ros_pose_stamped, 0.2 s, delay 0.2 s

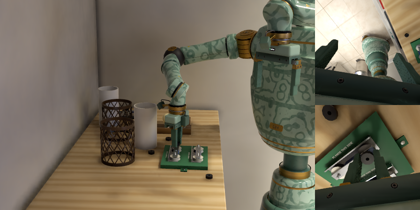R 430 -248 949, 0 0 -100, -94 -34 0, 24. L 517 253 1279, 0 0 -100, 0 -100 0, 110. Base. Camera 1572 1026 1593, -61 -74 -28, -77 63 0
right_pose: {position: {x: 0.4304, y: -0.2479, z: 0.9489}, orientation: {x: 0.818, y: -0.576, z: 0.000, w: 0.002}}
right_gripper: {position: 0.0240}
left_pose: {position: {x: 0.5170, y: 0.2529, z: 1.2795}, orientation: {x: 1.000, y: 0.000, z: -0.001, w: 0.000}}
left_gripper: {position: 0.1100}
base: {forward: 0.0000, left: 0.0000, turn_left: 0.000}

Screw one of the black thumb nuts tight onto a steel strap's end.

right_pose: {position: {x: 0.4310, y: -0.2480, z: 0.9474}, orientation: {x: 0.447, y: -0.895, z: 0.001, w: 0.002}}
right_gripper: {position: 0.0181}
left_pose: {position: {x: 0.5172, y: 0.2527, z: 1.2796}, orientation: {x: 1.000, y: 0.000, z: 0.000, w: 0.000}}
base: {forward: 0.0000, left: -0.0001, turn_left: 0.000}
